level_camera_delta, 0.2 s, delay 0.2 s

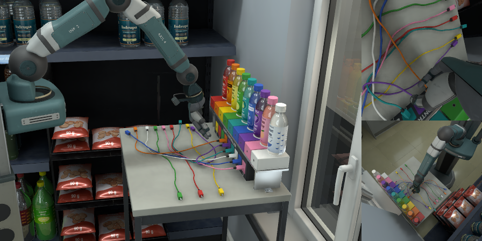R 105 674 1458, 51 72 -47, -14 61 78, 10, tips 16 29 124, 15 66 125, 7 42 71. Base. Camera 752, 1 39 92, 100 -1 0

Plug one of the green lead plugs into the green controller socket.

R476497440511534495499t500500500i500499500m500501503 B500500500
